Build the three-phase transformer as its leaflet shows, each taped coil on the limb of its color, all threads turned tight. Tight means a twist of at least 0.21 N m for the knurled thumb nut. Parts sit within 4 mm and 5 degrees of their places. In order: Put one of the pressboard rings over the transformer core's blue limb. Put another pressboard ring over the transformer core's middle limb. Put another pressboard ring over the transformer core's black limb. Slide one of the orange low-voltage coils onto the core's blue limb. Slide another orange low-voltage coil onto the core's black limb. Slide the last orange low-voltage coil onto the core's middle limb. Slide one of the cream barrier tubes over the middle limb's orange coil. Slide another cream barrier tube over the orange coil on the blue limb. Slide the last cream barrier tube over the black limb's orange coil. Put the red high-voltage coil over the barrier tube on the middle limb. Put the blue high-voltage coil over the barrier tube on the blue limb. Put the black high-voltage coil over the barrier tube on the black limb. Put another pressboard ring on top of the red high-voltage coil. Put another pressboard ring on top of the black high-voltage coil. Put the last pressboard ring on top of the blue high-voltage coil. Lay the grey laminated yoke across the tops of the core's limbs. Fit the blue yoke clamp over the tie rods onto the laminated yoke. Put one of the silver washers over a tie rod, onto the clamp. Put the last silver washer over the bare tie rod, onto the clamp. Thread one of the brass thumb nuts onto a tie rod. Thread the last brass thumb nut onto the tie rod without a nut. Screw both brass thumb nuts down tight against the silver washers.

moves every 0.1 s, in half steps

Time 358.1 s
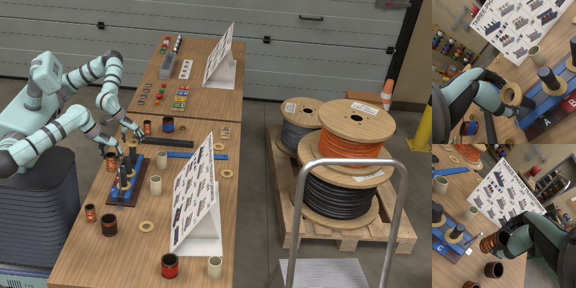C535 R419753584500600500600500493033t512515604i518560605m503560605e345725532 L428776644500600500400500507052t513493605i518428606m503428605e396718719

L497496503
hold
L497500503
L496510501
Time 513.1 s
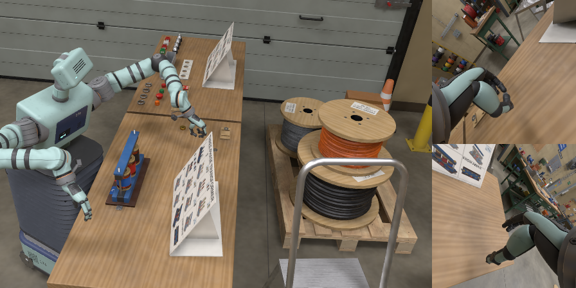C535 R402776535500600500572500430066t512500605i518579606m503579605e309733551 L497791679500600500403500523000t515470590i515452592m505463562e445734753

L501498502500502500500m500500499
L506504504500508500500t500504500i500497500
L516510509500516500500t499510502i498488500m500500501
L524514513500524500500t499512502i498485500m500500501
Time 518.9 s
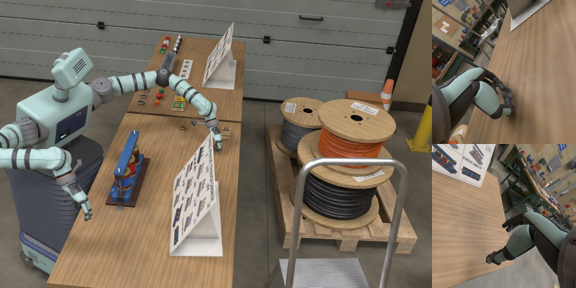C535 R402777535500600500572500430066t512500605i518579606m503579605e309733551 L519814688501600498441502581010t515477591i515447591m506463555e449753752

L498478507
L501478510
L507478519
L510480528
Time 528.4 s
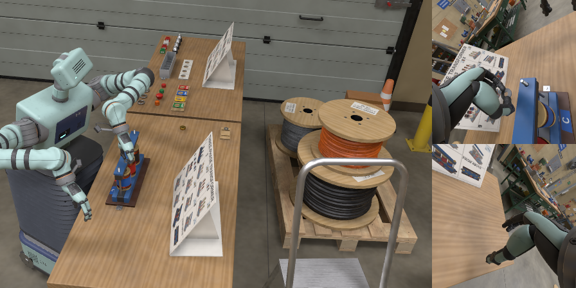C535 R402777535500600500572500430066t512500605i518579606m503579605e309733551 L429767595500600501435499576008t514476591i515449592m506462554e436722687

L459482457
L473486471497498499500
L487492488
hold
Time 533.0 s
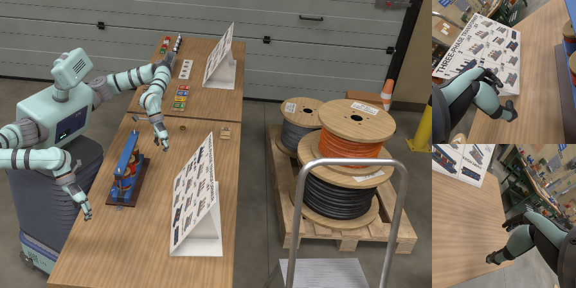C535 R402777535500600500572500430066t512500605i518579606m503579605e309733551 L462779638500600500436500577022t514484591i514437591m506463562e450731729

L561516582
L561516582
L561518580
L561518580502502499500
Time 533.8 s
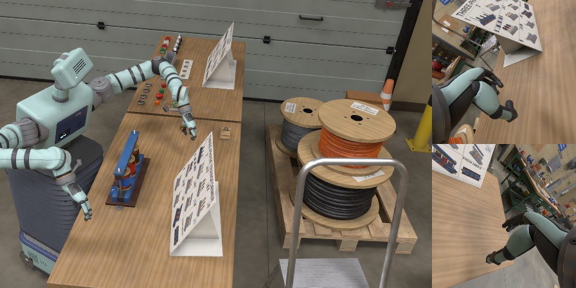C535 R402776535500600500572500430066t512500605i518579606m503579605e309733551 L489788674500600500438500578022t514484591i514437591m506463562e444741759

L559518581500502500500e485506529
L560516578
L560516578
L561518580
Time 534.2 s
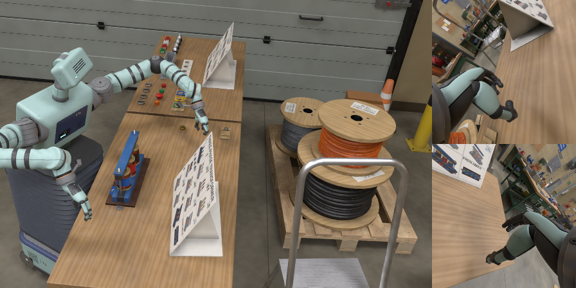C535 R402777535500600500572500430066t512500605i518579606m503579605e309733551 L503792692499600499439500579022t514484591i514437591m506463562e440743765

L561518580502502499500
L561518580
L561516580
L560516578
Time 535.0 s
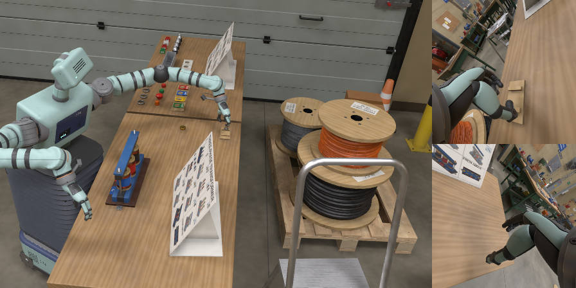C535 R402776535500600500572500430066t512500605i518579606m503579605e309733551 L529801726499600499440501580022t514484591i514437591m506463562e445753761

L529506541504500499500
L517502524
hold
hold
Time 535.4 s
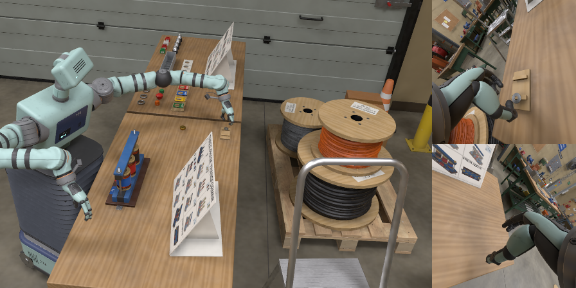C535 R402776535500600500572500430066t512500605i518579606m503579605e309733551 L533802730500600500440500580022t514484591i514437591m506463562e448756756

L496496499
hold
hold
L497510499
L497524499e506528492
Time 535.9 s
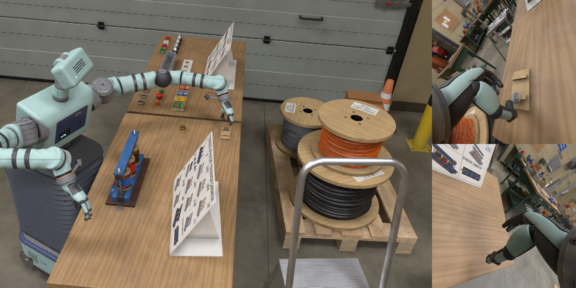C535 R402776535500600500572500430066t512500605i518579606m503579605e309733551 L533802730500600500440500580022t514484591i514437591m506463562e448757756

L497530499
L496532501
L496524501
L496514499
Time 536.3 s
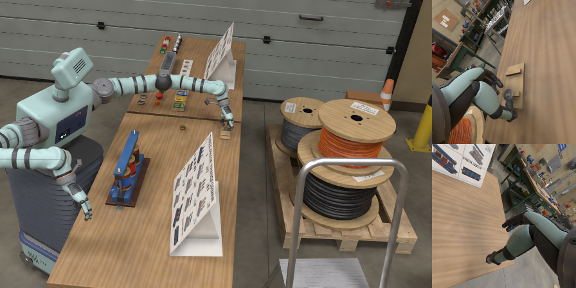C535 R402776535500600500572500430066t512500605i518579606m503579605e309733551 L533810730500600500440500580022t514484591i514437591m506463562e448762756

L496506499
hold
hold
hold
Lt500495500i500505500
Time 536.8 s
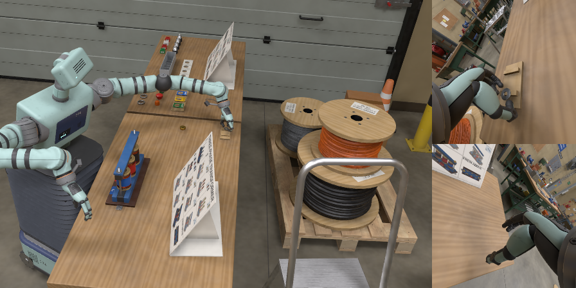C535 R402776535500600500572500430066t512500605i518579606m503579605e309733551 L533812730500600500440500580021t514484591i514438591m506463562e448762756

hold
Li500505500
Lt500498500i500505500
Lt500498500i500505500
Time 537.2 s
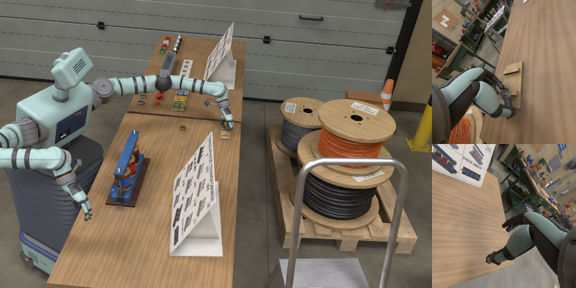C535 R402776535500600500572500430066t512500605i518579606m503579605e309733551 L533811730500600500440500580014t514479591i514444591m506463562e448762756

Lt500498500i500505500
Lt501497500i501505500
Lt500500499i500501499
Lt500498498i500503498m500500498
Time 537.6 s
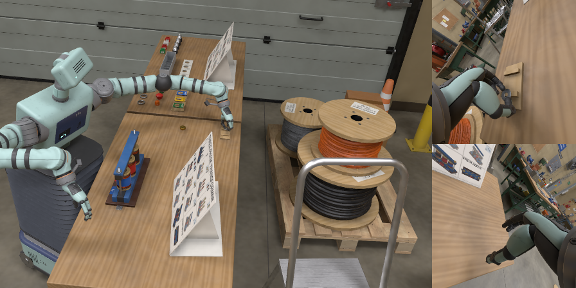C535 R402776535500600500572500430066t512500605i518579606m503579605e309733551 L533811730500600500440500580011t514478591i515447592m506463562e448762756

Lm500500497
Lt500497499
Lt500499500m500500497
hold
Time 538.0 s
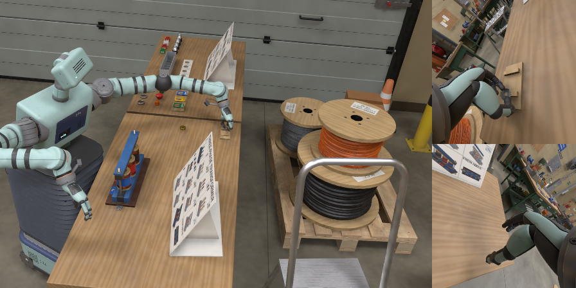C535 R402776535500600500572500430066t512500605i518579606m503579605e309733551 L533811730500600500440500580010t514477590i515446591m506463558e448762756

hold
hold
hold
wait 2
L498496501
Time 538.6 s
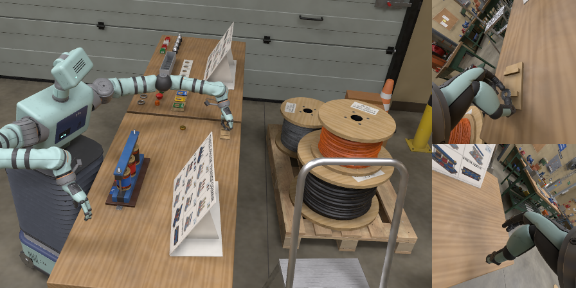C535 R402776535500600500572500430066t512500605i518579606m503579605e309733551 L533811730500600500440500580010t514478590i515447591m506463557e448762756

L498494501
L496488499
L496480499
L496476501
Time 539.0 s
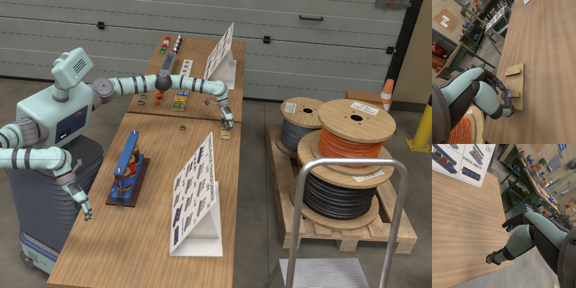C535 R402777535500600500572500430066t512500605i518579606m503579605e309733551 L533810730500600500440500580010t514478590i515447591m506463557e448761756

L496474501
L496478499
hold
hold
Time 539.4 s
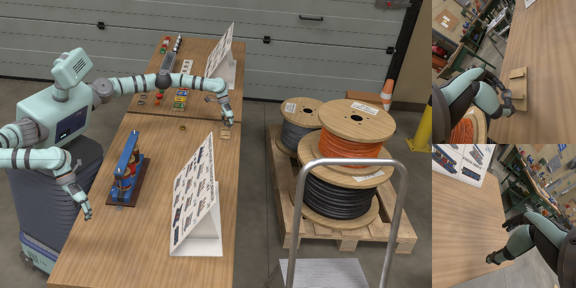C535 R402776535500600500572500430066t512500605i518579606m503579605e309733551 L533806730500600500440500580010t514478590i515447591m506463557e448760756

hold
L481490488500506500500
L458480472500510500500
L440472462498514501500
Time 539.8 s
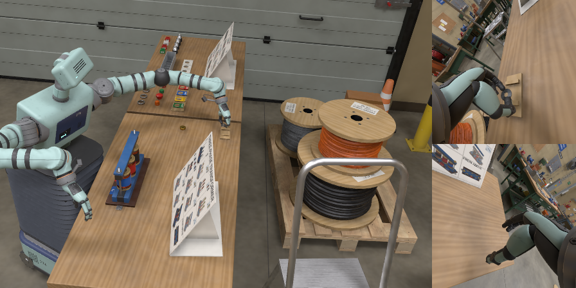C535 R402776535500600500572500430066t512500605i518579606m503579605e309733551 L527804726500600501444499583010t514478590i515447591m506463557e446758761

L428468453498518501500
L421468445498522501500t500498499
L416466443498522501500t500497499i501503499m500500499
Re506498500 L416464443498522501500i501504499e478470521
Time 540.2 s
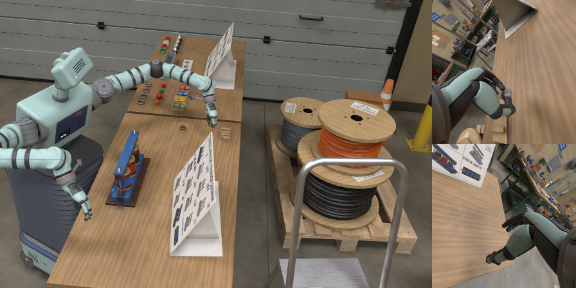C535 R402777535500600500572500430066t512500605i518579606m503579605e309733551 L510797714501600500458500591010t515477591i515447591m506463557e439751770

L416464443499522503500t500497499m500500498
L416464443499522503500
L416464443499524503500t499497498m500499498
L416464443499524503500
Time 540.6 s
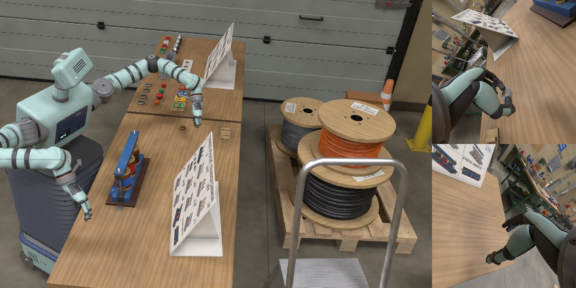C535 R402776535500600500572500430066t512500605i518579606m503579605e309733552 L494791703501600500472500596010t515477591i515447592m506463555e434746773

L416464443499522503500
L416464443498522501500
L416466443500522500500
L416464443501522502500
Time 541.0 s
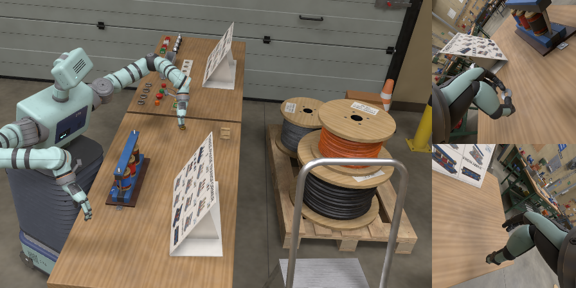C535 R402776535500600500572500430066t512500605i518579606m503579605e310733552 L474783688501600501490499599010t514477591i515447592m506462554e434744773

L418464442499524503500
L418464442499524503500e522492471
L416464443499522503500e523490469
L416464443498522501500e528498460
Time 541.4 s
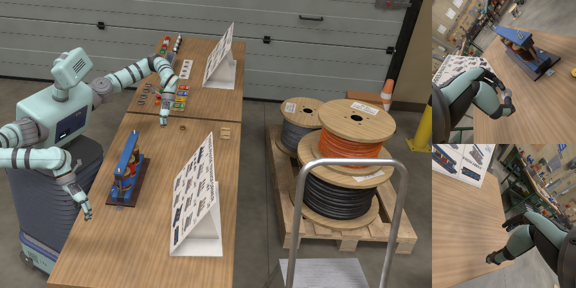C535 R402776535500600500572500430066t512500605i518579606m503579605e310733552 L456775675501600500507500600010t514477591i515447592m506462554e438742768

L416466443498522501500
L416466443499522503500
L418464444501522502500
L425468450500520500500
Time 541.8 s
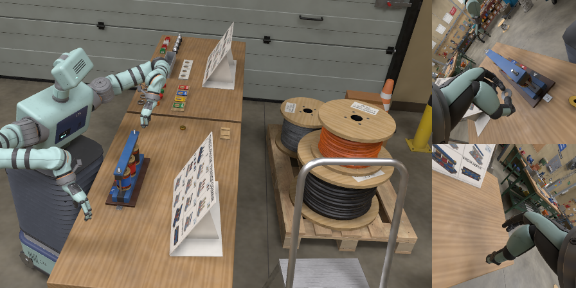C535 R402777535500600500572500430066t512500605i518579606m503579605e310733552 L439768663500600501524499597010t514477591i515447592m506462554e445741757

L434472458498518501500
L451478469498514501500
L467484478498508501500
L481490490499504503500t500498499
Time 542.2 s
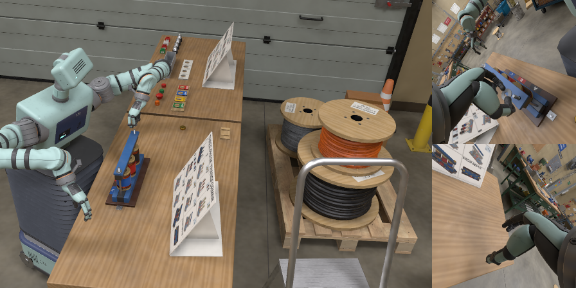C535 R402777535500600500572500430066t512500605i518579606m503579605e309733552 L429765656501600500532500595010t514477591i515447592m506462554e448739747

Lt500499499i500503499m500501501
Lm500501502
hold
hold
hold
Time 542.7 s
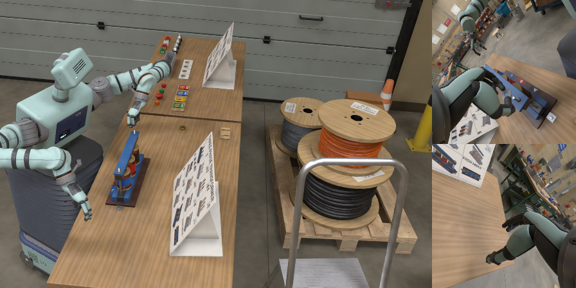C535 R402777535500600500572500430066t512500605i518579606m503579605e309733552 L429764656500600500532500595009t515477591i515447592m506463556e449739747

L499498504
hold
L501498502
L501498502
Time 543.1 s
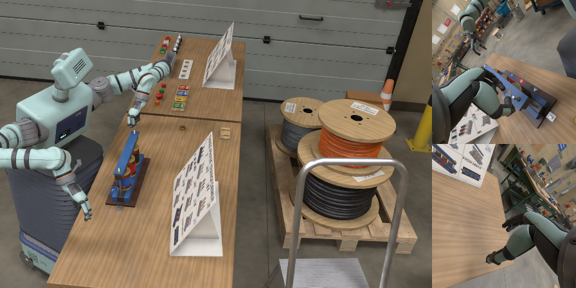C535 R402777535500600500572500430066t512500605i518579606m503579605e309733552 L429765656499600500532500595009t515477591i515447592m506463556e449739747

L499498503
hold
R497490503 L497492503499500498500
R497474503e501492497 L495476504e497488497
R495456504499500498500e501478497 L495458504499500498500e494476496
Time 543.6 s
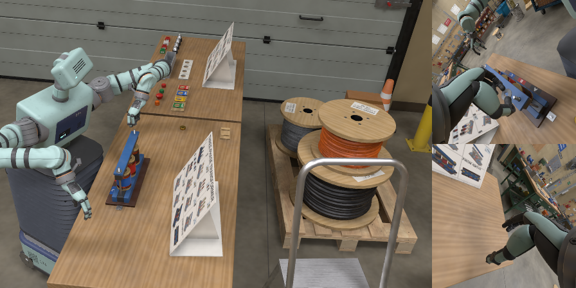C535 R402774535500600500572500430066t512500605i518579606m503579605e309733551 L429763656500600500532500595009t515477591i515447592m506463556e448738747

R493446505e503462501 L495446504e490464497
R495442504e507464502 L493444505e492464494
R501456502e508472499 L499456503e494472494
R503464501e506470500 L502464499e492472496
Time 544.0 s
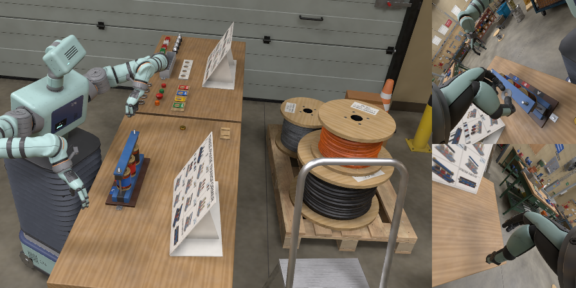C535 R401763536501600500572499430066t512500605i518579606m503579605e309725552 L428751657501600500533500595009t515477591i515447592m506463556e446730747

R502462499e505464502 L504462499e491464499
R500464500e507468502 L500464500e490468497
R499466503e507472502 L499466503e492472496
R501474502e509476501 L501472502500500500500e493478498
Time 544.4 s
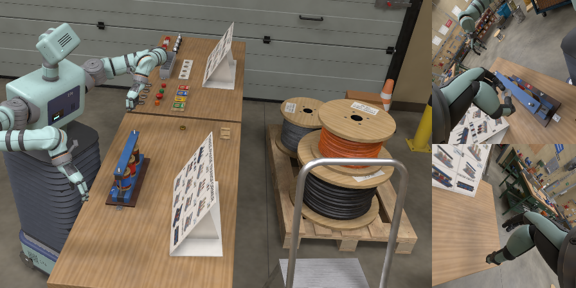C535 R401756535501600500572499430066t512500605i518579606m503579605e309717553 L429744656501600500532500595009t515477591i515447592m506463556e444722747

R502490499e510490499 L502490499e497492497
R503500501501500502500
hold
hold
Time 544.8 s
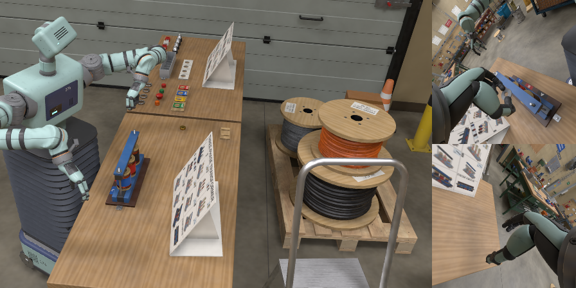C535 R402755535500600500572500430066t512500605i518579606m503579605e310716552 L429743656500600500533500595009t515477591i515447592m506463556e443721746

hold
L498514505500500500500
L497536503
L497556503
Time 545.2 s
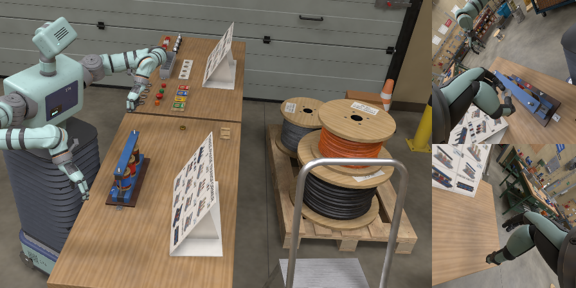C535 R402754535500600500572500430066t512500605i518579606m503579605e310716552 L429747656500600500532500595009t515477591i515447592m506463556e444723747

L499568503
L499568503
L497562503
L497548503
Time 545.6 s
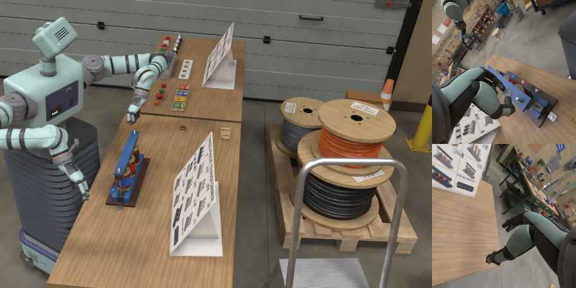C535 R402754535500600500572500430066t512500605i518579606m503579605e310716552 L429762656500600500532500595009t515477591i515447592m506463556e444732749

L499532503
L499514503
hold
R498496501
hold
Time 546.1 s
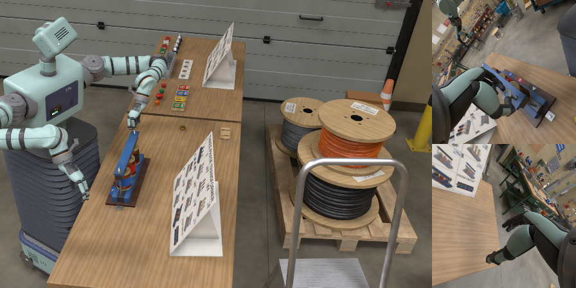C535 R402754535500600500572500430066t512500605i518579606m503579605e310716552 L429767656500600500533500595009t515477591i515447592m506463556e444734749

L499498503
L499506503
L497512503
L496510501
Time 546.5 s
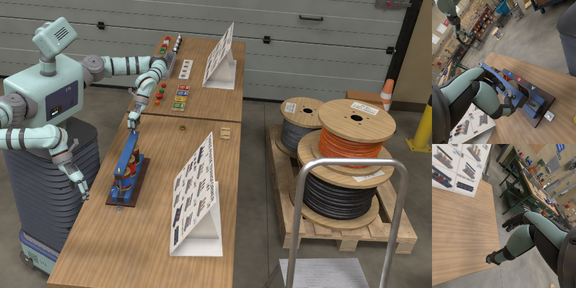C535 R402754535500600500572500430066t512500605i518579606m503579605e310716552 L429769656500600500532500595009t515477591i515447592m506463556e444735749

L498508501
L499510503
L499512503
L499516503
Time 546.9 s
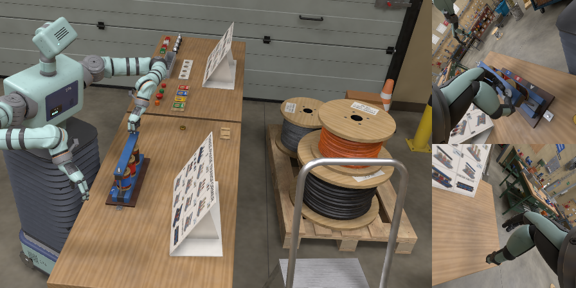C535 R402754535500600500572500430066t512500605i518579606m503579605e310716552 L429773656500600500533500595009t514477591i515447592m506463556e444737749

L499516503
L497510503
hold
hold
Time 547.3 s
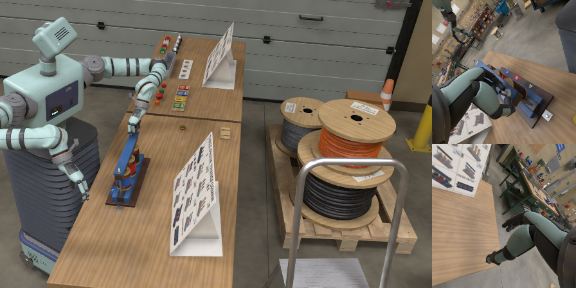C535 R402754535500600500572500430066t512500605i518579606m503579605e310716552 L429775656500600500533500595009t514477591i515447592m506463556e444739750

hold
Lt499499499i501504498m500500501
Rt500497500i501503500m501502500
Rt500494499i501507499m501505500
